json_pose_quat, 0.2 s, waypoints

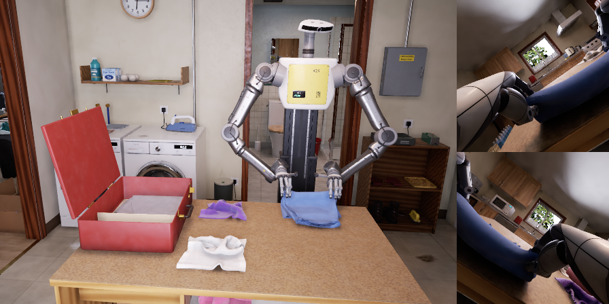R 478 -106 59, 68 5 -73, 73 5 68, 4, tips 16 37 135, 25 56 136, 10 58 137, -11 53 133. L 478 112 59, 68 -5 -73, -73 5 -68, 1, tips 18 -47 131, 28 -65 136, 5 -64 136, -11 -57 131. Base. Camera 2144 -264 729, -96 -8 -27, -9 100 1
{"right": {"position": [0.478, -0.106, 0.059], "rotation": [0.250, 0.635, 0.681, 0.267], "gripper": 0.004, "thumb": [0.016, 0.037, 0.135], "index": [0.025, 0.056, 0.136], "middle": [0.010, 0.058, 0.137], "ring": [-0.011, 0.053, 0.133]}, "left": {"position": [0.478, 0.112, 0.059], "rotation": [0.250, -0.634, 0.680, -0.270], "gripper": 0.001, "thumb": [0.018, -0.047, 0.131], "index": [0.028, -0.065, 0.136], "middle": [0.005, -0.064, 0.136], "ring": [-0.011, -0.057, 0.131]}, "base": [0.000, 0.000, 0.000]}

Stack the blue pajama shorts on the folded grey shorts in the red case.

{"right": {"position": [0.498, -0.104, 0.084], "rotation": [0.248, 0.636, 0.682, 0.264], "gripper": 0.000, "thumb": [0.023, 0.085, 0.110], "index": [0.019, 0.029, 0.122], "middle": [0.005, 0.042, 0.128], "ring": [-0.011, 0.052, 0.131]}, "left": {"position": [0.498, 0.114, 0.084], "rotation": [0.249, -0.635, 0.681, -0.268], "gripper": 0.000, "thumb": [0.022, -0.078, 0.113], "index": [0.021, -0.041, 0.125], "middle": [0.005, -0.050, 0.129], "ring": [-0.012, -0.058, 0.131]}}
